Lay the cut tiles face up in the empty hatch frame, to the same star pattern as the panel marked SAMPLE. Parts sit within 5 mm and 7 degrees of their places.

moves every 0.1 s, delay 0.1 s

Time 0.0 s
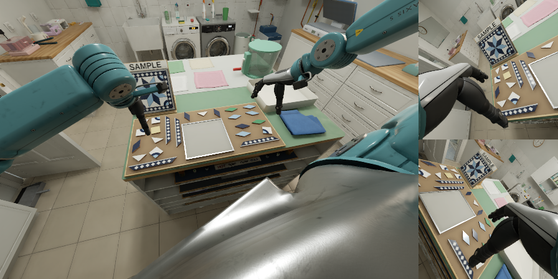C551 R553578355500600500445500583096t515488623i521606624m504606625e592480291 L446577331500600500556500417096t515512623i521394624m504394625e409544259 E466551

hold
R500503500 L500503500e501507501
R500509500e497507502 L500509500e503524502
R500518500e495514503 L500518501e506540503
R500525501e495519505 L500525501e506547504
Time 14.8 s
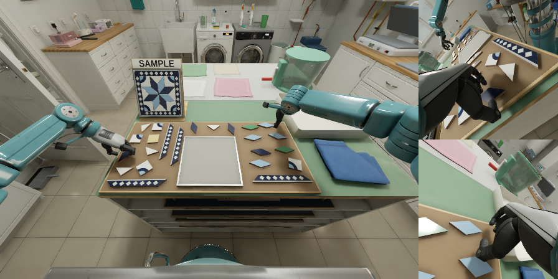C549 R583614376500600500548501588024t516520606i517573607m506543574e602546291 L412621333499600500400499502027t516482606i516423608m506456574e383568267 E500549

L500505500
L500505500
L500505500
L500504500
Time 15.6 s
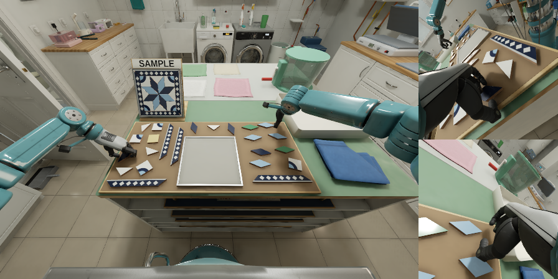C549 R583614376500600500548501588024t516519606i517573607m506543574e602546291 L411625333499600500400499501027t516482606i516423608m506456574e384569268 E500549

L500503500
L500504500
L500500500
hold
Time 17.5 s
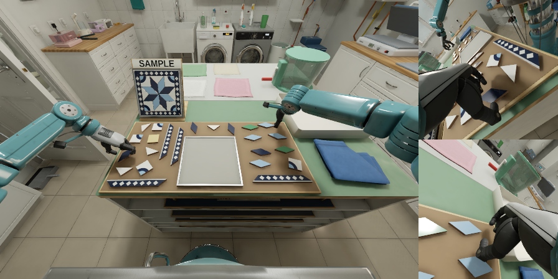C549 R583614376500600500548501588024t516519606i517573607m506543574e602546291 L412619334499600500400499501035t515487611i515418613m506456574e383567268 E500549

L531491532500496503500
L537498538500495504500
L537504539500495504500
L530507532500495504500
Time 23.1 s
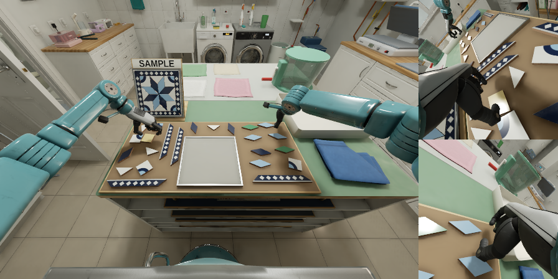C549 R583614376500600500548501588024t516519606i517573607m506543574e603546291 L435615357491600499401491494038t515489613i515417614m506456574e405564290 E500549

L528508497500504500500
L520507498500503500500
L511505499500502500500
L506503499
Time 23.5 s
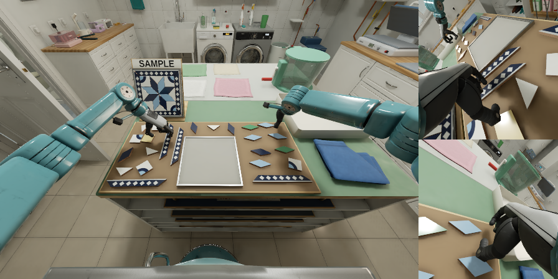C549 R583615376500600499548501588024t516519606i517573607m506543574e602546291 L446617356490600500400490499038t515489613i515417614m506456574e409566291 E500549

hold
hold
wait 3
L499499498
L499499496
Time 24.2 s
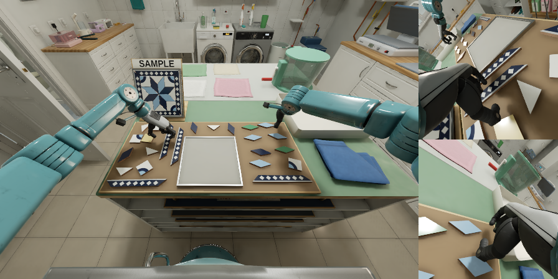C549 R583615376500600500548501588024t516519606i517573607m506543574e603546291 L448618355491600500400491500038t515489613i515417614m506456574e410567291 E500549

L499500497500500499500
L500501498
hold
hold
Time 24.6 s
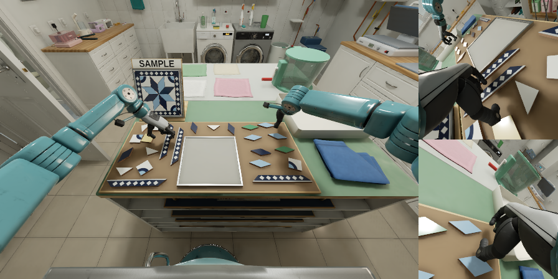C549 R583614376500600500548501588024t516519606i517573607m506543574e603546291 L448618354491600500400491500038t515489613i515417614m506456574e409567290 E500549

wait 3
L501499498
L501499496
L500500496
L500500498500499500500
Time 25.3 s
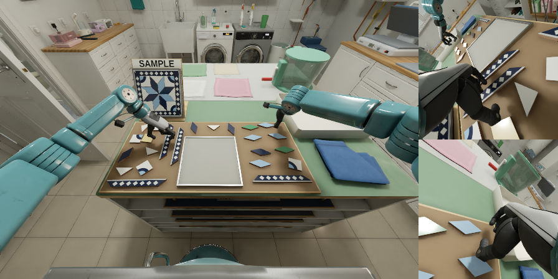C549 R583615376500600500548501588024t516519606i517573607m506543574e603546291 L448618353491600500400491500038t515489613i515417614m506456574e408568290 E500549

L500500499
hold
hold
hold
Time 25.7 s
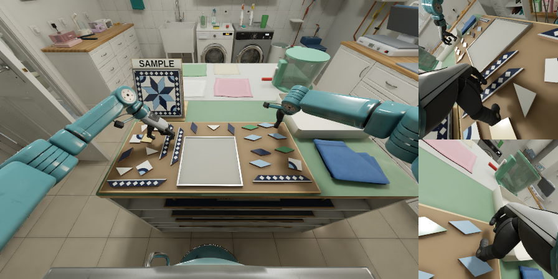C549 R583615376500600500548501588024t516519606i517573607m506543574e603546291 L448618353491600500400491499038t515489613i515417614m506456574e407568289 E500549

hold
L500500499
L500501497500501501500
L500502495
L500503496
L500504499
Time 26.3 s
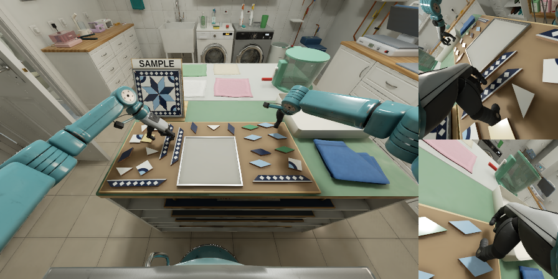C549 R583615376500600500548501588024t516519606i517573607m506543574e603546291 L448618352490600500400490500038t515489613i515417614m506456574e406568288 E500549

L500505500
L500505500
L498503500
L497501500
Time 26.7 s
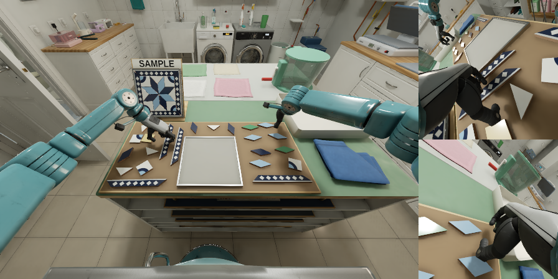C549 R583615376500600500548501588024t516519606i517573607m506543574e603546291 L448620351490600500400490500038t515489613i515417614m506456574e406569288 E500549

L497501500
L496501500
L496501500
L496501500
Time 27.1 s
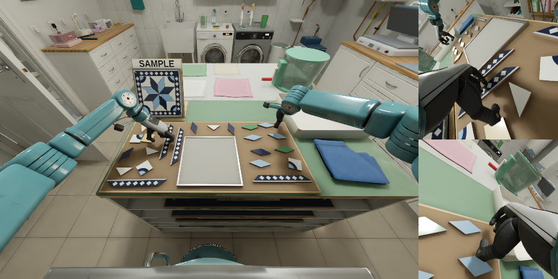C549 R583615376500600500548501588024t516519606i517573607m506543574e602546291 L447620351491600500400491500038t515489613i515416614m506456574e406569288 E500549

L496501500i500501500
L496501500
L496501500
L496501500
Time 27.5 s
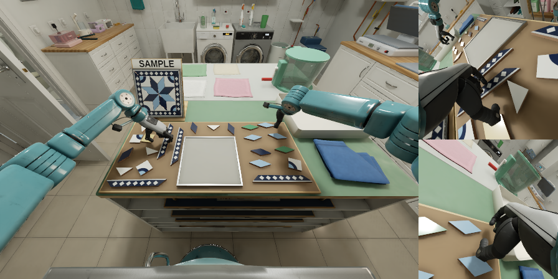C549 R583615376500600500548501588024t516519606i517573607m506543574e602546291 L445620351491600500400491500038t516489613i515416614m506456574e406569288 E500549

L498499500i501503500
L500497500
L501496500
hold
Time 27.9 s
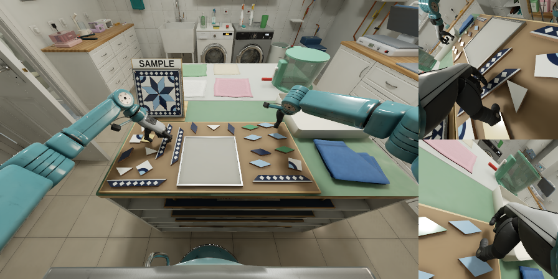C549 R583615376500600500548501588024t516519606i517573607m506543574e603546291 L444620351490600500400490500038t516489613i515417614m506456574e405569287 E500549

Li500499500
Li499499500
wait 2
L503498500500500498500t501494493i501505493
L507496500500500496500t501489493i502510493
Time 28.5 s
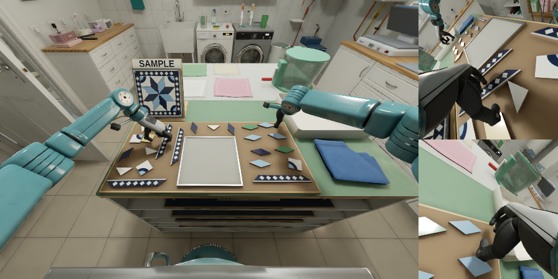C549 R583614376500600500548501588024t516519606i517573607m506543574e603546291 L445619351490600500400490500037t515489613i515418614m506456574e405569287 E500549

L511499500500500494500t501489494i502511494
L511502500500500494500t500498499i500501499m500500499
L508503500500500495500t500500499i500501500m500500501
L504502500t500499500i500502500m500500501
